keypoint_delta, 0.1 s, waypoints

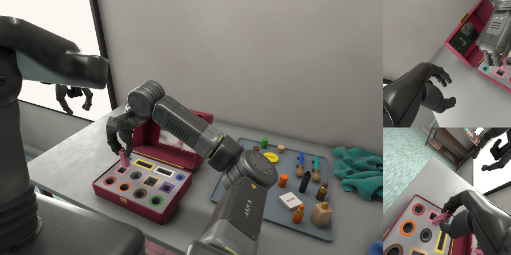R -205 435 557, 0 100 0, -86 0 50, 16, tips 15 31 124, 24 61 125, 6 62 125, -10 42 56, -22 42 51. L -354 335 647, 1 100 0, -72 1 -69, 32, tips 15 -23 125, 24 -71 125, 6 -70 125, -10 -40 66, -22 -39 60. Base. Camera 559, 0 53 85, 100 0 0

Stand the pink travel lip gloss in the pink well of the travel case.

R487505503488501509512501494t501510498i498496499m500496499r501499501l501500500 L502501500502499503495499497t500499500i500500500m500500500r500500499l500500499 B500500500
